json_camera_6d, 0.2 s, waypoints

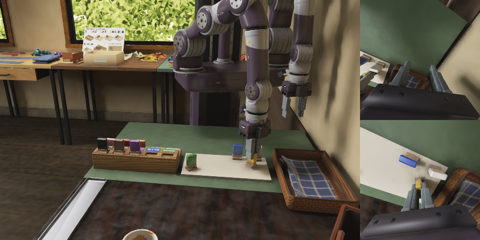R 245 115 1002, 0 93 36, 90 -16 41, 12. L 425 -24 1119, 0 93 36, 99 -6 15, 50. Base. Camera 525, 0 -93 -36
{"right": {"position": [0.245, 0.115, 1.002], "rotation": [-0.439, -0.319, 0.840, 0.898, -0.159, 0.409], "gripper": 0.012}, "left": {"position": [0.425, -0.024, 1.119], "rotation": [-0.165, -0.357, 0.919, 0.986, -0.061, 0.153], "gripper": 0.050}, "base": [0.000, 0.000, 0.000]}

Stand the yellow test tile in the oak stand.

{"right": {"position": [0.244, 0.105, 0.998], "rotation": [-0.439, -0.313, 0.842, 0.898, -0.156, 0.411], "gripper": 0.010}, "left": {"position": [0.425, -0.025, 1.119], "rotation": [-0.165, -0.357, 0.919, 0.986, -0.062, 0.153], "gripper": 0.050}, "base": [0.000, 0.000, 0.000]}
